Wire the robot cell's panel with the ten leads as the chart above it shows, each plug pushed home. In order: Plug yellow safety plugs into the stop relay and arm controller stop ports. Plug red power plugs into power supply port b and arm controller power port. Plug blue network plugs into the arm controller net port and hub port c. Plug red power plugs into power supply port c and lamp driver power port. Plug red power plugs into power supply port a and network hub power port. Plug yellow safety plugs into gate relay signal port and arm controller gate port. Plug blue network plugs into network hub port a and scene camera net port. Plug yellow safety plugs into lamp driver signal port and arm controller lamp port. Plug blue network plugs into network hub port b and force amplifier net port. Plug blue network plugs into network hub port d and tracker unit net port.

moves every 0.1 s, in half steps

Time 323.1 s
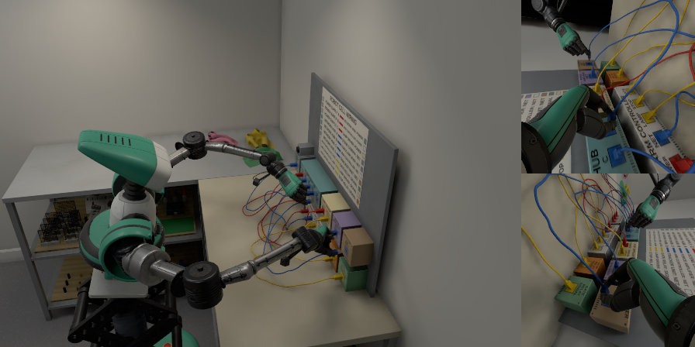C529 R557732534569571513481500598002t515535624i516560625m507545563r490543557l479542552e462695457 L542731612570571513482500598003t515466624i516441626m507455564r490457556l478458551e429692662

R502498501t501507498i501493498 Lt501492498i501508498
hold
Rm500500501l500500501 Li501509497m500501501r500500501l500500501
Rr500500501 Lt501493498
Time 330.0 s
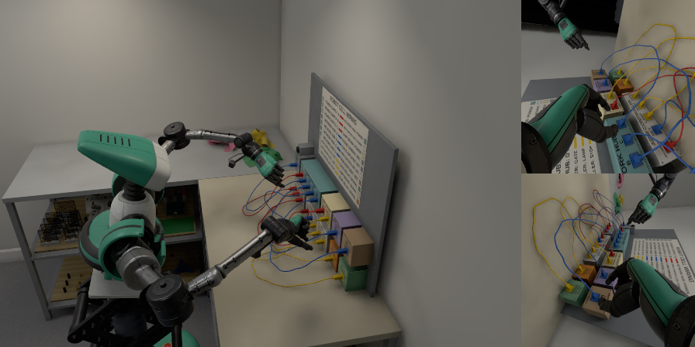C529 R536713522570570513481500598017t515524624i515570625m506544574r490540566l479539560e445692441 L518712616569571513481500598018t515476625i515430625m507457574r490460566l478461559e409686673

R500498500
hold
hold
hold
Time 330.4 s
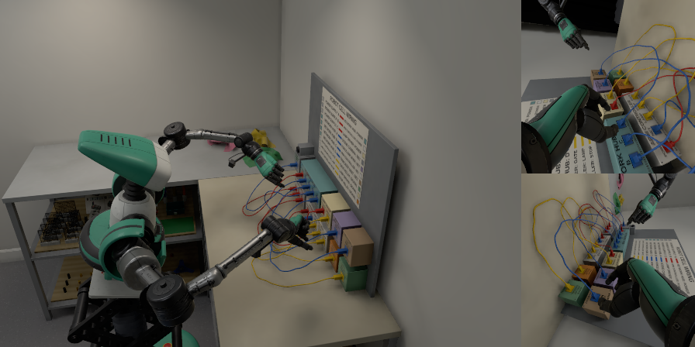C529 R536712522570570513481500598017t515524624i515570625m506544574r490540566l479539560e445692441 L518712616569571513481500598018t515476625i515430625m507457574r490460566l479461559e409686673

hold
hold
hold
hold
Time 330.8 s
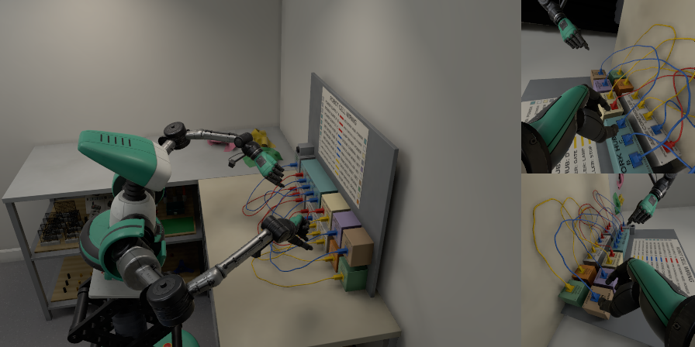C529 R536713522570570513481500598017t515524624i515570625m506544574r490540566l479539560e445692441 L518712616569571513481500598018t515476625i515430625m507457574r490460566l479461559e409686673

hold
hold
hold
hold
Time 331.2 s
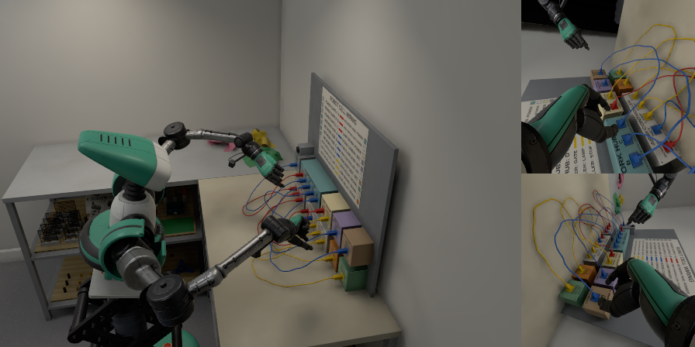C529 R536713522570570513481500598017t515524624i515570625m506544574r490540566l479539560e445692441 L518712616569571513481500598018t515476625i515430625m507457574r490460566l479461559e409686673

done
